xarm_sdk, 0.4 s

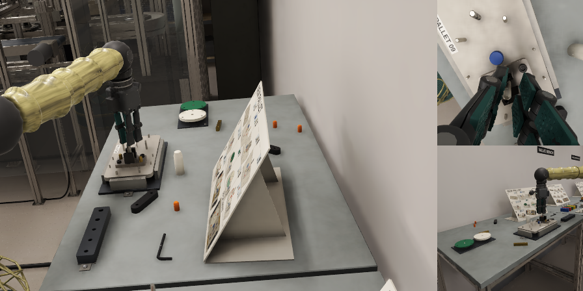R 614 -380 123, 1 0 -100, 36 -93 0, 18. Base. Camera 227 -1653 672, 42 80 -42, 86 -50 -8
arm.set_servo_cartesian([614.3, -379.8, 123.4, 179.8, -0.5, 21.3])
arm.set_gripper_position(135)
base.move(0.0, 0.0, 0.0)

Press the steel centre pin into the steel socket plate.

arm.set_servo_cartesian([614.2, -379.4, 129.5, 179.8, -0.5, 21.3])
